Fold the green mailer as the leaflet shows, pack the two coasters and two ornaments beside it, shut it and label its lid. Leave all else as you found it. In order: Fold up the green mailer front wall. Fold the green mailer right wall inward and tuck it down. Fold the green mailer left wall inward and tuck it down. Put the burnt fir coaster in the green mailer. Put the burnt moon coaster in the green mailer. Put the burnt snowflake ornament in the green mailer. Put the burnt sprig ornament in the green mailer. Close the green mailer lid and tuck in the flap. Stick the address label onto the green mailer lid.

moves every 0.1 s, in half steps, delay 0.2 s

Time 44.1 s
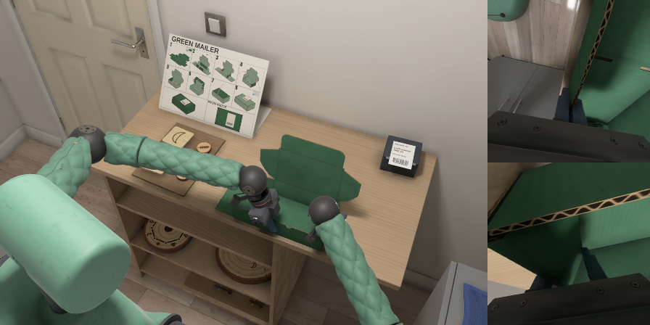C548 R563819469524584548410500544046e585793322 L517819458532594485544499590003e377753491

R508492494500500498474
hold
hold
hold
hold
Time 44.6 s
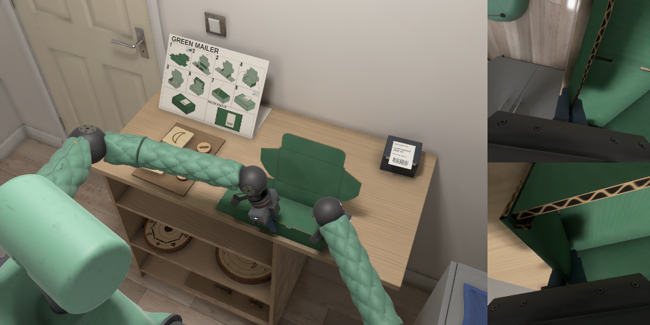C548 R565819468524584549410500544009e586792321 L517819458532594485544500590003e376753491

hold
R496500499500500500507
R497506497
R497512497
R497518497
R496520499500500500507
R498520500
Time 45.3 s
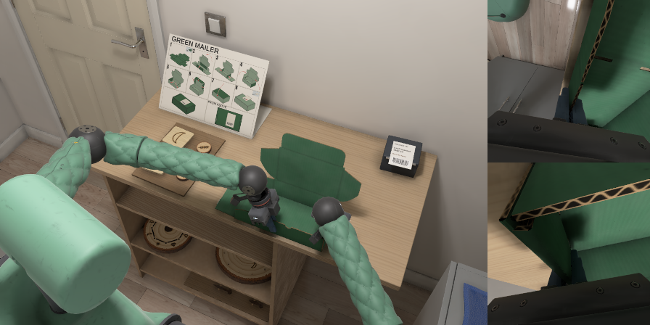C548 R565819468524584549410500544010e585792321 L517819458532594485544499590003e377753491

R498516500
hold
hold
hold
hold
